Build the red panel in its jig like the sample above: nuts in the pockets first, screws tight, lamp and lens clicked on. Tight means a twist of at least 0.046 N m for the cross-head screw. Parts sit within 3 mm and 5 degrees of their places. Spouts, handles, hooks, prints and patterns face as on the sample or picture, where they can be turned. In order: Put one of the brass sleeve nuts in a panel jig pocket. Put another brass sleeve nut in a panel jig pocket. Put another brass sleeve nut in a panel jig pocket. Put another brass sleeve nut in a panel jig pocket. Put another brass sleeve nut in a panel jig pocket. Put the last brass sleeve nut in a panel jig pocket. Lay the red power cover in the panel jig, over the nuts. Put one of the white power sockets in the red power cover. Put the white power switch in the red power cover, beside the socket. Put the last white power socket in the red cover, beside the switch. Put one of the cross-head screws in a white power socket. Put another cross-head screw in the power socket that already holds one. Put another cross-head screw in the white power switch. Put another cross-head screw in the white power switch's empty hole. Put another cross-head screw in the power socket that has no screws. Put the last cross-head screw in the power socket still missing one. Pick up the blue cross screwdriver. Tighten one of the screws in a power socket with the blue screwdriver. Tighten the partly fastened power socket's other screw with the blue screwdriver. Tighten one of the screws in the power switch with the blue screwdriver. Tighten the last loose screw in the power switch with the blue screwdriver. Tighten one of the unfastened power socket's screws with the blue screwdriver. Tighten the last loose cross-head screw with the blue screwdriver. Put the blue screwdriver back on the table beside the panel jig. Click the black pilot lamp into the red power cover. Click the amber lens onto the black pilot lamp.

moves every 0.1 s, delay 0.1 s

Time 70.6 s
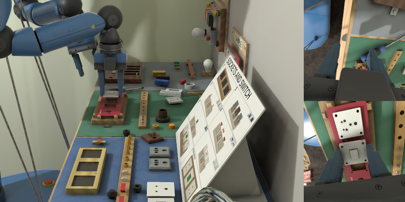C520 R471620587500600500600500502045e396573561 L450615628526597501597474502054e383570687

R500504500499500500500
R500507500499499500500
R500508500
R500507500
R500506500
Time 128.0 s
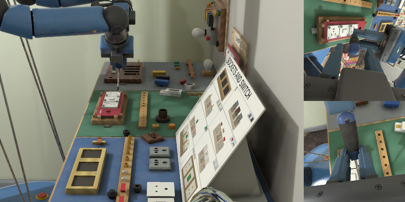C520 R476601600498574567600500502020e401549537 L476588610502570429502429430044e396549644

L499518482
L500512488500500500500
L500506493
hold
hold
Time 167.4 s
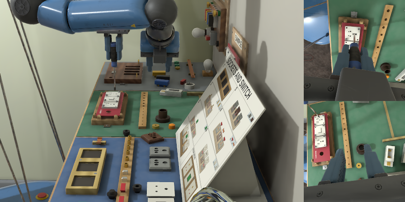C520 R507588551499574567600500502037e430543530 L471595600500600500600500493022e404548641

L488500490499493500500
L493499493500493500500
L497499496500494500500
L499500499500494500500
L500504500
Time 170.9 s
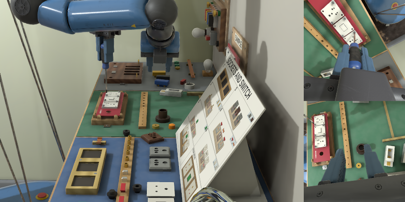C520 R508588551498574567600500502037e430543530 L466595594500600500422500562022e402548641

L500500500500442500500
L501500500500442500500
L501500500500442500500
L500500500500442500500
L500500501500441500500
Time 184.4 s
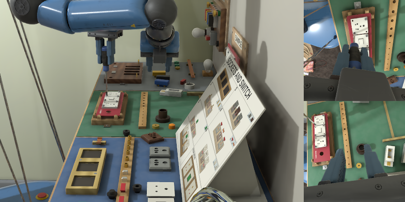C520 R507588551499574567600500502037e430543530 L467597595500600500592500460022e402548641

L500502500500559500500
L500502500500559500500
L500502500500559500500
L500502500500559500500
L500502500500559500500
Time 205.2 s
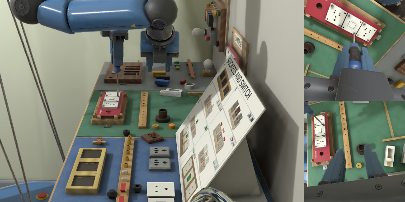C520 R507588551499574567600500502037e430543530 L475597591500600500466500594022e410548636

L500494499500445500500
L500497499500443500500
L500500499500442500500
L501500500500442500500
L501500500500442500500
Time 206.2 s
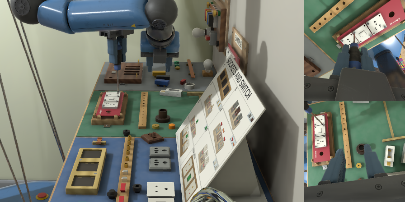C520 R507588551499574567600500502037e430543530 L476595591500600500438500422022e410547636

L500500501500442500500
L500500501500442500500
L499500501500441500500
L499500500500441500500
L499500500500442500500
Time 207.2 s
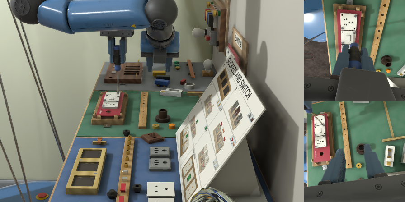C520 R508588551498574567600500502037e430543530 L476596592499600500600501500022e410547636

L499499500500466500500
hold
L500500500500498500500
hold
hold
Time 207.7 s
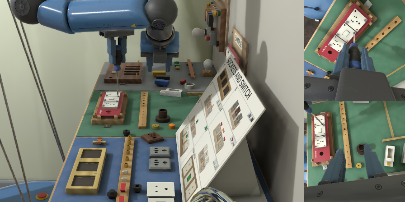C520 R507588551499574567600500502037e430543530 L475596592500600500586500551022e410547636

L500503500500501500500
L500506500500506500500
L500504500500526500500
L500503501500547500500
L501502500500557500500
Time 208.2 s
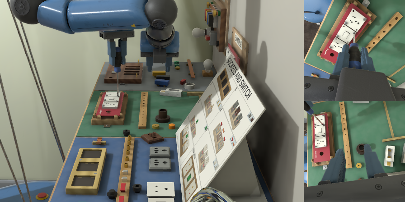C520 R507588551499574567600500502037e430543530 L475597592500600500594500535022e410547636

L501502500500559500500
L501502500500559500500
L500502500500559500500
L500502500500558500500
L500502500500559500500
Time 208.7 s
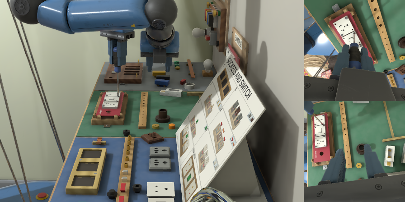C520 R507588551499574567600500502037e430543530 L476597592500600500573500432022e410547636

L500502500500559500500
L500502500500559500500
L500502500500559500500
L499502500500559500500
L499502500500559499500
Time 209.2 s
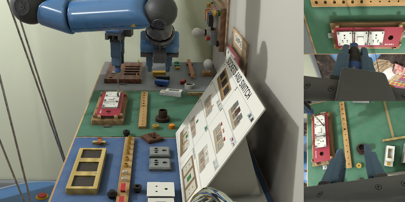C520 R507588551499574567600500502037e430543530 L476597591500600500471500404022e410547636

L499502500500559499500
L499502500500559500500
L500502500500559500500
L500502500500558500500
L499502500500559500500
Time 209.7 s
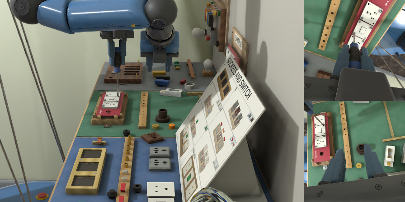C520 R507588551499574567600500502037e430543530 L475597591500600500401500484022e410547636

L499502500500559500500
L499502501500559500500
L499502501499559500500
L499502501499555500500
L500501501500533500500
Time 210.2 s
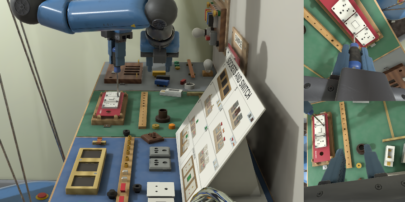C520 R507588551499574567600500502037e430543530 L475597591500600500442500582022e410547636

L500499500500506500500
L500496500500477500500
L500493499500455500500
L500494499500445500500
L500497499500443500500
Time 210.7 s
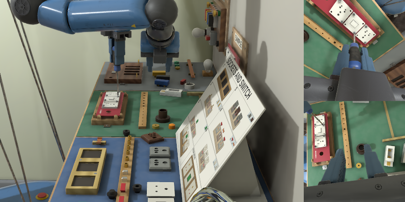C520 R508588551498574567600500502037e430543530 L475596591500600500436500577022e410548636

L500500500500442500500
L500500500500441500500
L501500500500441500500
L501500500500442500500
L501500500500442500500
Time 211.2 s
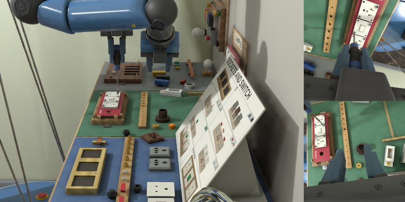C520 R508588551499574567600500502037e430543530 L476595591500600500403500477022e410547636

L500500500500442500500
L500500500500442500500
L500500501500441500500
L500500501500441500500
L500500501500442500500
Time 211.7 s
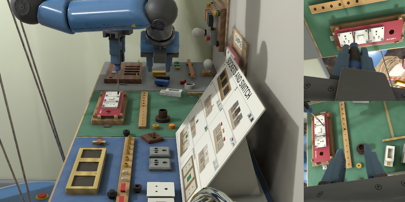C520 R507588551499574567600500502037e430543530 L476596591500600500478500402022e410547636

L500500501500442500500
L500500501499442500500
L499500501499442500500
L499500501500441500500
L499499500500441500500
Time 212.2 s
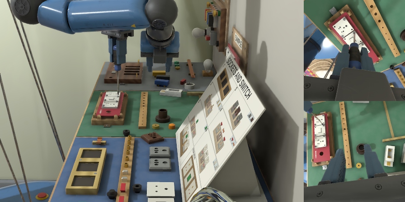C520 R508588551499574567600500502037e430543530 L476596592500600500578500438022e410547636

L499499500500442500500
L499500500500442500500
L500500500500446500500
L500500500500467500500
L500500500500488500500
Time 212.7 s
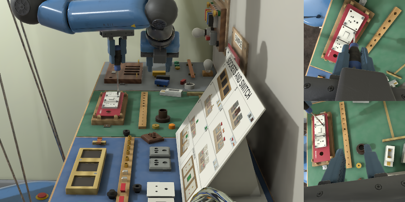C520 R507588551499574567600500502037e430543530 L475596592500600500591500541022e410548636

hold
hold
L499503500500501500500
L499506500500506500500
L500504500500526500500
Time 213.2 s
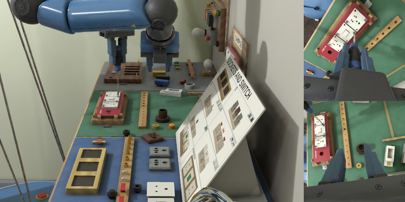C520 R507588551499574567600500502037e430543530 L475597592500600500586500550022e410548636

L501503500500547500500
L501502500500557500500
L501502500500559500500
L500502500500559500500
L500502500500559500500
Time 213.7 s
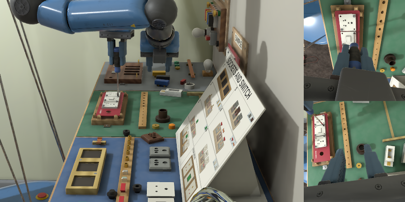C520 R507588551499574567600500502037e430543530 L476597592500600500596500470022e410547636

L500502500500559500500
L500502500500559500500
L500502499500559500500
L500502499500559500500
L500502500500559500500
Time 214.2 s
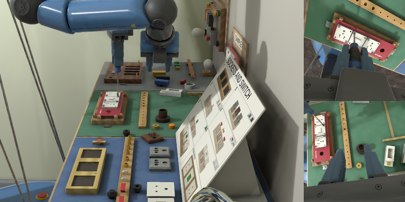C520 R507588551499574567600500502037e430543530 L476597591500600500515500401022e410547636

L499502500500558500500
L499502500500558500500
L499502500500559500500
L499502500500559500500
L499502500500559500500
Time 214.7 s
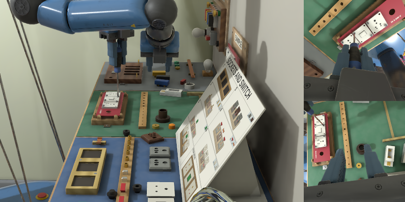C520 R507588551499574567600500502037e430543530 L476597591500600500418500443022e410547636

L499502500500559500500
L499502501499559500500
L499502501499559500500
L499502500500559500500
L499502500500559500500
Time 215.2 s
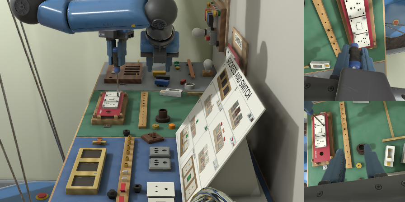C520 R507588551499574567600500502037e430543530 L475597591500600500413500549022e410548636

L500502501500555500500
L500501501500533500500
L500499500500506500500
L500496500500477500500
L500493500500455500500
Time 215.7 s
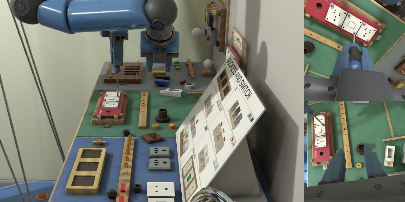C520 R507588551499574567600500502037e430543530 L475597591500600500465500594022e410548636

L500494499500445500500
L500497499500443500500
L500499499500442500500
L501500500500442500500
L501501500500442500500
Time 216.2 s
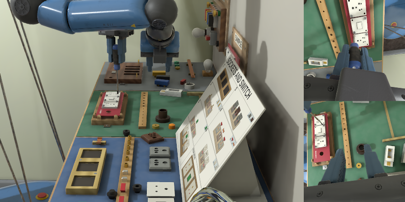C520 R507588551499574567600500502037e430543530 L475595591500600500402500522022e410547636

L500500500500441500500
L500500500500441500500
L501500500500442500500
L501500501500442500500
L500500501500442500500
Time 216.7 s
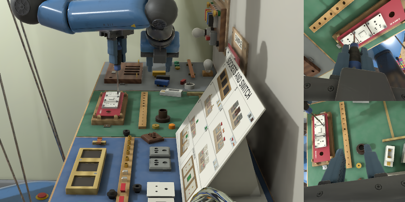C520 R507588551499574567600500502037e430543530 L476596591500600500438500422022e410547636

L500500501500442500500
L500500501500442500500
L500500501500441500500
L499500501500441500500
L499500500500442500500
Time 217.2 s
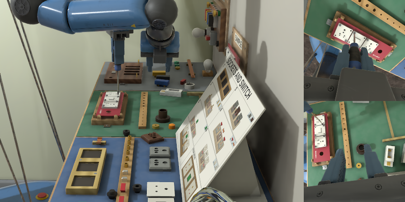C520 R507588551499574567600500502037e430543530 L476596592500600500544500410022e410547636

L499500500500442499500
L499500500500442499500
L499500501500441500500
L500499501500441500500
L500499500500446500500
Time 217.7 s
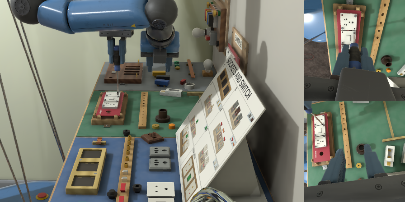C520 R507588551499574567600500502037e430543530 L475596592500600500600500500022e410547636

L499500500500467500500
L499500500500489500500
L500500500500498500500
hold
hold
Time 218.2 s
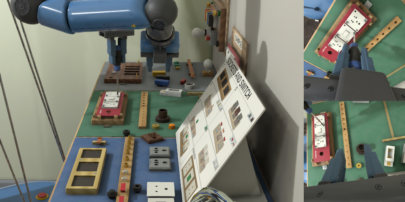C520 R507588551499574567600500502037e430543530 L475596592500600500586500550022e410547636

L500503500500501500500
L499506499500506500500
L499504500500525500500
L500502500500544500500
L500502500500553500500
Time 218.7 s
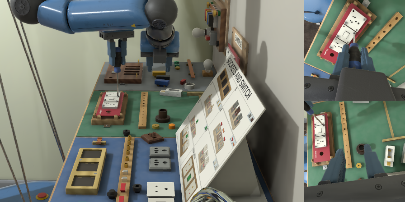C520 R507588551499574567600500502037e430543530 L475597592500600500594500535022e410547636

L500502500500555500500
L501502500500555500500
L501502500500555500500
L500502500500555500500
L500502500500555500500
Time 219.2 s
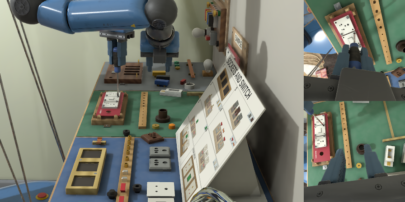C520 R507588551499574567600500502037e430543530 L476597592500600500579500438022e410547636

L500502500500556500500
L500502500500556500500
L500502500500555500500
L500502500500555500500
L500502500500556500500
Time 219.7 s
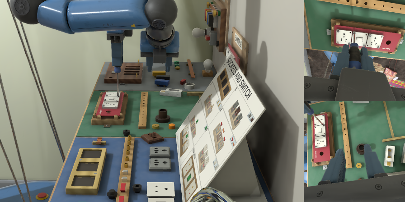C520 R507588551499574567600500502037e430543530 L476597591500600500486500401022e410547636

L500502500500556500500
L500502500500555500500
L499502500500555500500
L499502500500556499500
L499503500500556499500
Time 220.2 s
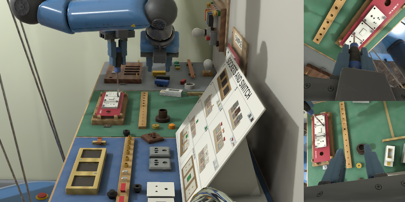C520 R507588551499574567600500502037e430543530 L476597591499600500407499462022e410547636

L499503500500556500500
L500503500500555500500
L500503500500556500500
L499502500500552500500
L499501501499531500500
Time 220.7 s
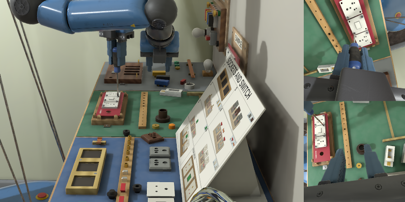C520 R507588551499574567600500502037e430543530 L475597591500600500421499561022e410547636

L500500500499506500500
L500496500500478500500
L500493499500455500500
L500495499500445500500
L500499500500443500500
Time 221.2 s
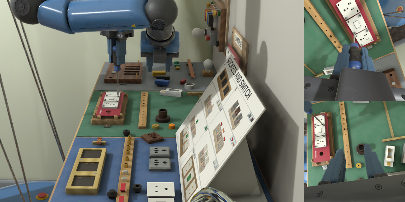C520 R508588551498574567600500502037e430543530 L475596591500600500416500554022e410547636

L501500500500442500500
L501501500500442500500
L500501500500442500500
L500501501500446500500
L500500501500466500500
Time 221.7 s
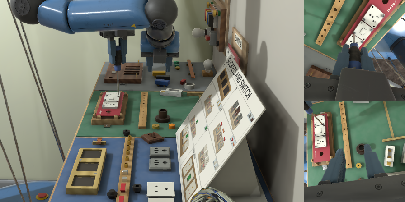C520 R508588551499574567600500502037e430543530 L476596591500600500414500449022e410547636

hold
L500499500500498500500
hold
hold
L499504500500501500500
